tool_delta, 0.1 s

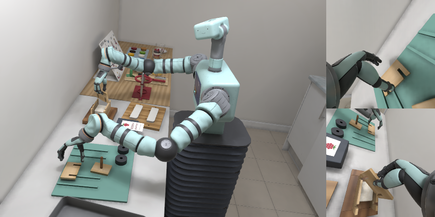R -238 672 1313, 17 98 12, -59 20 -78, 2, tips 14 31 105, 18 46 105, 3 44 103. L -280 780 889, -2 98 -21, 100 2 1, 70, tips 13 2 105, 18 -80 105, 4 -80 105. Base. Camera 1710, 6 48 87, 99 -13 0

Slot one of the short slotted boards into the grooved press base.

R503503502497494484498t501525489i499488495m501489494 L500499514498499499499t500499500i500500500m500500500 B500500500
